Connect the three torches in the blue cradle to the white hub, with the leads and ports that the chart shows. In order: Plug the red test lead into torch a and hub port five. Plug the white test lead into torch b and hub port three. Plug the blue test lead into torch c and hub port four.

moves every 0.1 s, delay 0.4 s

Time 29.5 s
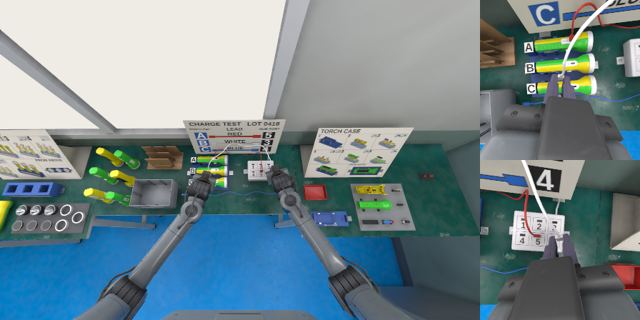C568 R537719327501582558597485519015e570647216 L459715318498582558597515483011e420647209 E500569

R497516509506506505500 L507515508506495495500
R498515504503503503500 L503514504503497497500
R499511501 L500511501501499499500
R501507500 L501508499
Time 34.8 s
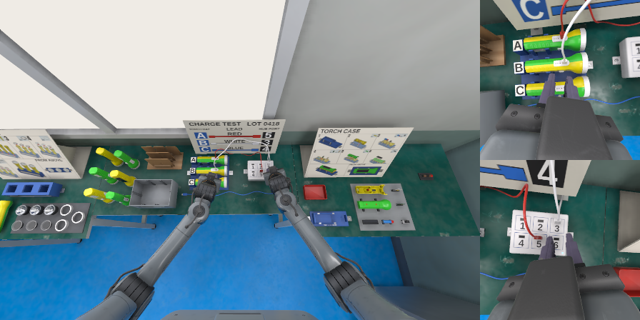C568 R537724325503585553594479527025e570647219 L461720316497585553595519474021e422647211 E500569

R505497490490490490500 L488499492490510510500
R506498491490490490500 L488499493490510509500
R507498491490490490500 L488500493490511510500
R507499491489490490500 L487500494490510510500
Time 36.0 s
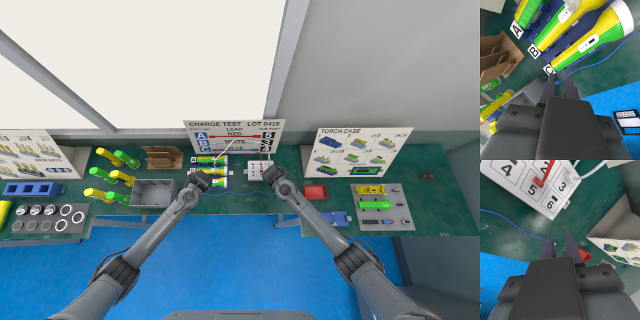C568 R545721312532593517553467578025e577643231 L444719306471594517556531423021e412644223 E500569

R507503492489490490500 L485505495490510509500
R507504492490490490500 L485506495490510509500
R507505492490490489500 L485507494490510510500
R507507492490490489500 L485508495490510510500
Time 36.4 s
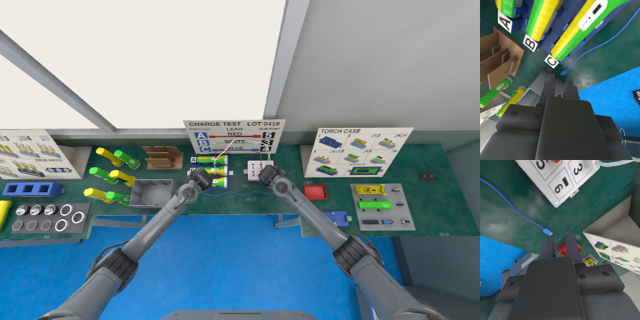C568 R548722308544589509535474590025e576642236 L437721303459591508538525411021e411643228 E500569

R507508492490490490500 L485510495490510510500
R507510492490490490500 L486512495490510509500
R507512492490490490500 L486514494490510509500
R506513494492492492500 L488514496492509508500
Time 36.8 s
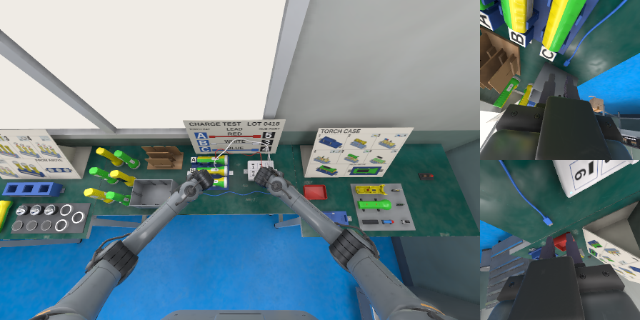C568 R551725305558582504517484597025e573640241 L430724301446584502521515403021e411641233 E500569

R504513496494494494500 L492513497494506506500
R502512497 L496512498497503503500
R499511499 L499510499
R500508499 L500507500
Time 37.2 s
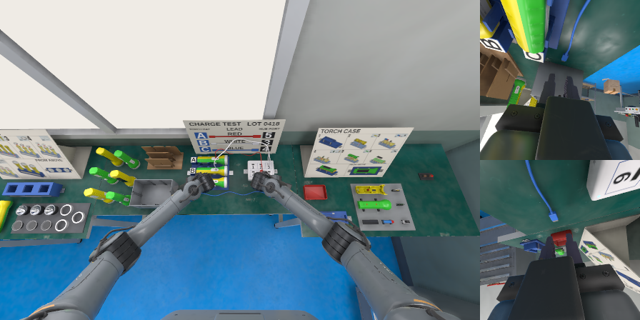C568 R554730301569573502501497600025e567639245 L424730299435576499504503400021e413640239 E500569

R500504500 L500504500
hold
hold
L500500500
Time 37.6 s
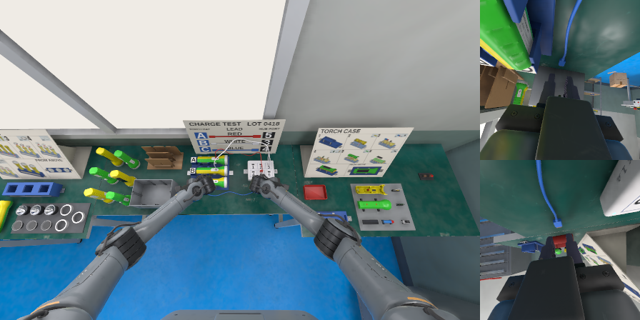C568 R555734300571571501498500600025e562638247 L423734298433574499502500400021e416639241 E500569

hold
R500501500 L500501500
R500505500 L501506500
R499510500500499500500 L501511501
R499513501 L501513501
R499512501 L501513500
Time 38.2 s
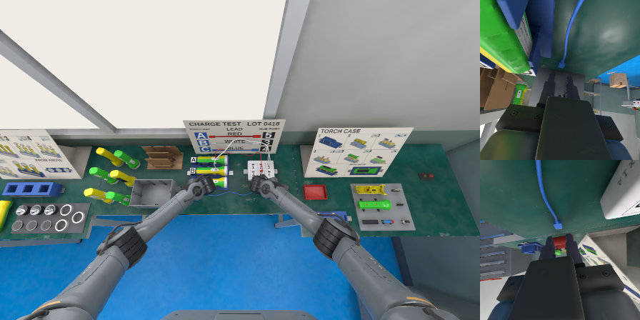C568 R555735301570571502498500600025e562638247 L423735298433574499502500400021e417640241 E500569

R499509500500500500500 L501510500
R500506499 L500506501
R500503500
L500501500
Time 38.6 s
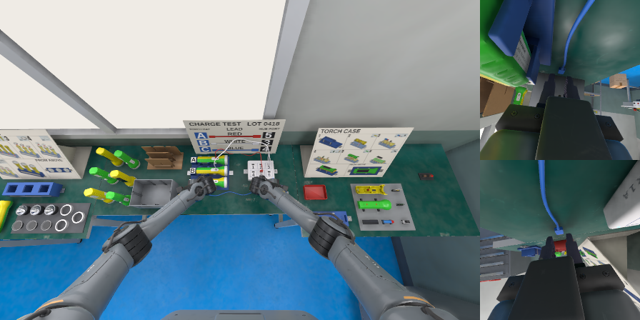C568 R555739301571571502497500600025e556638249 L423740298433574499502500400021e422639243 E500569

R500500501500500500500
hold
hold
R500500501500500500475 L500501500500500500479
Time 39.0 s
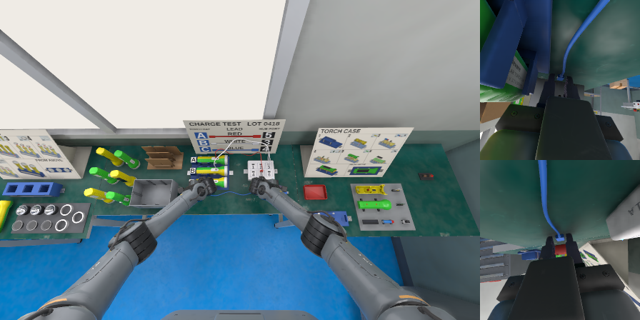C568 R555742301571571502497500600025e553637250 L424742298433574499502500400021e423639244 E500569

hold
hold
hold
hold
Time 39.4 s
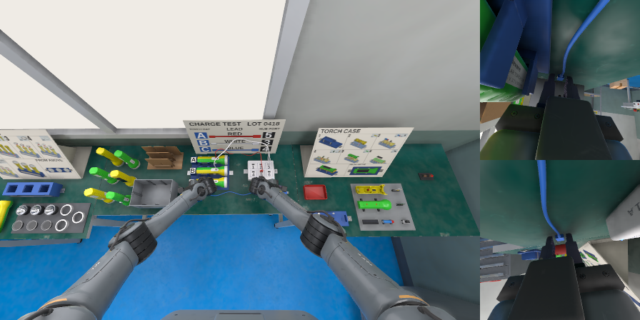C568 R555742301571570502497500600025e553637250 L424742298433574499502500400021e423639244 E500569

hold
L500500500500499499500
R499493500503503503500 L501493500503496496500
R497485500506506507500 L503485500506494494500
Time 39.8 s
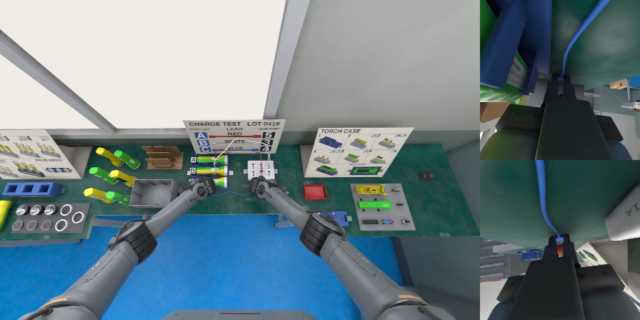C568 R555741301571570502497500600015e553637250 L424742298433574499502500400011e423639244 E500569

R496481501508509509500 L506481500508492492500
R493481503510510510500 L508481501509490491500
R491483505510510510500 L508482503510490490500
R490486505510511510500 L509484503511490490500
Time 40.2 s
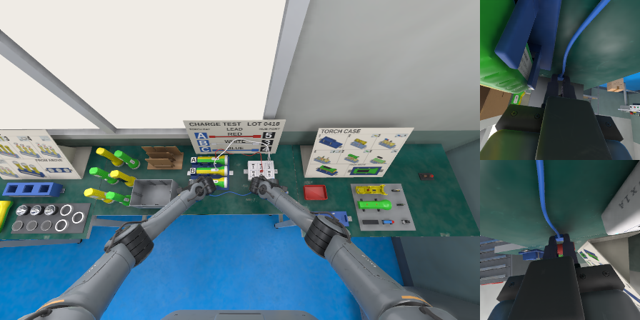C568 R554738301567574502502496600015e561639247 L424738298437578499507505400011e418640241 E500569

R489489505510511510500 L510486502511490490500
R489490506510510510500 L511488503510490490500
R489490506510510510500 L512490503510490490500
R488491507510510511500 L513490503510490490500
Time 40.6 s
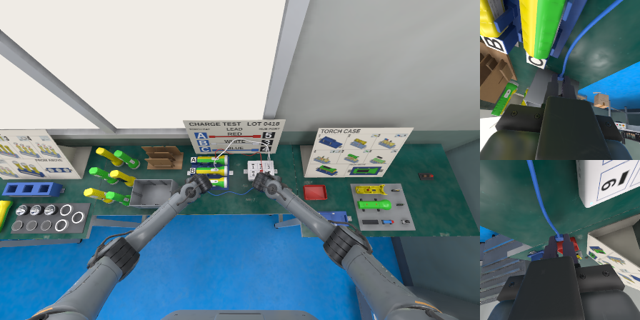C568 R550730303555583504520482596015e571641240 L428730299449586503524518404011e410641232 E500569

R488492507510510511500 L512491503510490490500
R488493507510511510500 L513491504511490490500
R487494507510511510500 L514492504511490490500
R487494507511510510500 L513492504510490490500
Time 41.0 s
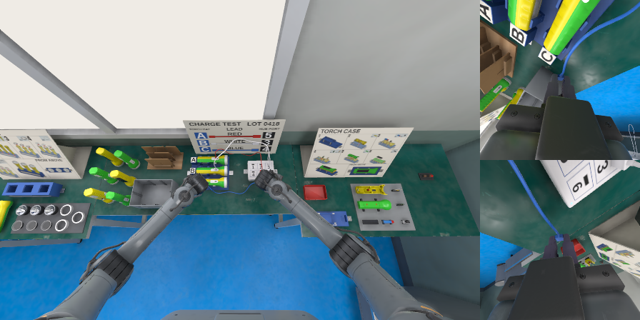C568 R545726306542590510538473588015e574642235 L434725301462592510542527413011e408643224 E500569

R487494508511510510500 L513493504510490490500
R487495508510510511500 L513493504510489490500
R486495508510510511500 L513494504510490490500
R487496508510510510500 L514494504511490490500
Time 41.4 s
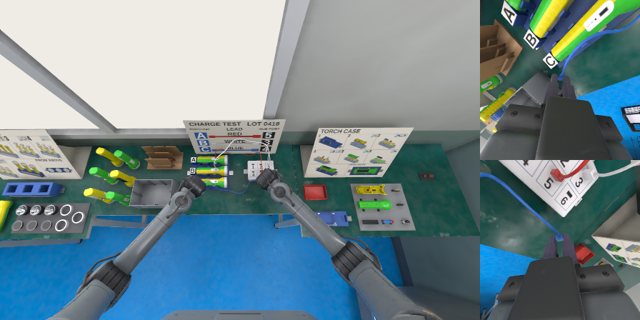C568 R539723309530594519557467575015e576643230 L439721302475595521559532426011e408644217 E500569

R487496509510510510500 L514495504511490490500
R486497508510510510500 L513495504511490490500
R486497508511510510500 L513495505511490490500
R487497509511510511500 L514496504510490490500
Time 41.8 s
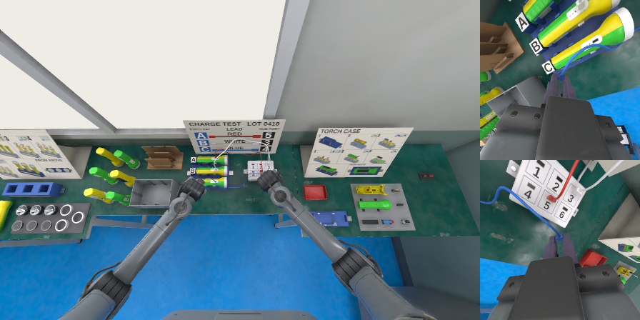C568 R532721313517594531575467558015e575645226 L446718304486593534577532445011e409644211 E500569

R487498509510510511500 L514496505510490490500
R486498508510510510500 L513497505511490490500
R486499509510510510500 L512497505511490490500
R488500508510510510500 L513498504510490490500
